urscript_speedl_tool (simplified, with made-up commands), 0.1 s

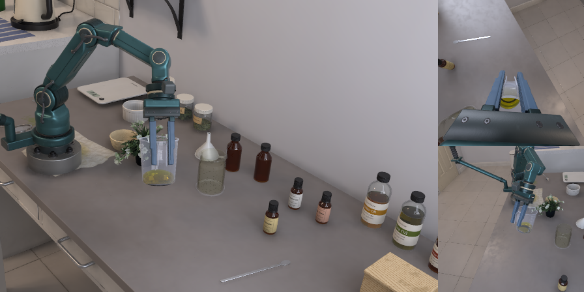R -72 620 1091, 11 84 -54, -98 0 -19, 27. Camera 1562, 4 46 88, 100 -9 0

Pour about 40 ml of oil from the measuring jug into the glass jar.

speedl(in_tool([0.012, -0.227, -0.027, 0.25, 0.41, -0.32]), a=5)
rq_move(255)
